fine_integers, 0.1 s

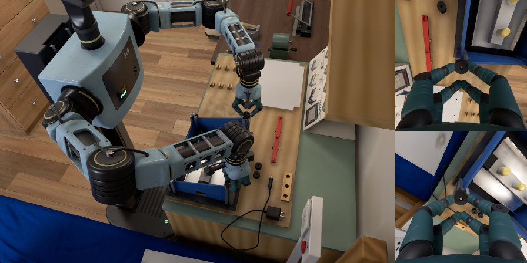R 508 -178 959, 0 0 -100, -59 81 0, 17, tips 18 -16 130, 19 17 130, -19 4 130, -19 -5 130. L 493 110 959, 0 0 -100, -99 -11 0, 17, tips 20 17 130, 19 -16 130, -19 -5 130, -19 5 130. Base. Camera 588 -615 1793, -23 56 -79, 96 27 -9
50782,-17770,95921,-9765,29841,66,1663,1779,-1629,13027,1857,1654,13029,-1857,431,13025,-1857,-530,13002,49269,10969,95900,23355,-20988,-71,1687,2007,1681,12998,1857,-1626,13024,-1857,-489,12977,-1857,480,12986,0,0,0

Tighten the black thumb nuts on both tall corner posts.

50763,-17795,95958,-9768,29849,74,160,1911,488,12104,1457,-1645,11129,-1857,-2567,10824,-1857,2455,10912,49188,10949,95941,23737,-20539,-120,166,1848,-428,12035,2157,1585,11172,-1857,2325,10941,-1857,-2339,10947,5,7,1
